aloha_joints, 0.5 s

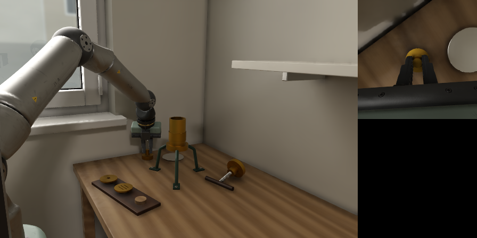R joints 41 52 -17 75 30 41 140, 503 -522 38, 27 -15 -95, -49 -87 0, 15. Torso joints 531. Base. Camera -499 -80 411, 84 -49 -22, -50 -86 2
[0.708, 0.912, -0.295, 1.305, 0.528, 0.710, 2.437, 0.13, 0.531, 0.000, 0.000, 0.000]

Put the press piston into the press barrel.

[0.706, 0.859, -0.315, 1.309, 0.515, 0.761, 2.443, 0.00, 0.531, 0.000, 0.000, 0.000]
